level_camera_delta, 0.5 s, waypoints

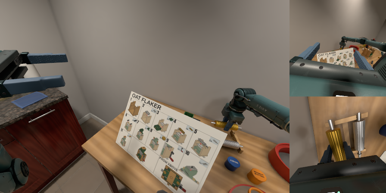R 453 482 425, -1 100 1, -28 0 -96, 35. L -190 83 239, 90 7 44, 43 12 -90, 110. Base. Camera 1436, 0 56 83, 100 0 0

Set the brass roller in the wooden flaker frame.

R520410430525498494465 L500500500 B500500500
